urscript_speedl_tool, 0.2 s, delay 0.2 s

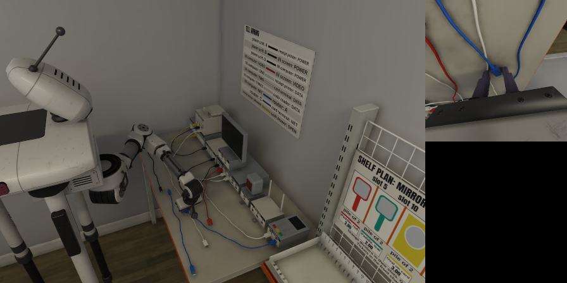R -129 1028 985, -22 91 36, -85 0 -52, 29. Base. Camera 1850, 0 55 84, 100 0 0

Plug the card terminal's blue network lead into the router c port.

speedl(in_tool([0.000, 0.000, 0.000, 0.00, 0.00, 0.00]), a=5)
rq_move(255)
set_base([0.000, 0.000, 0.00])
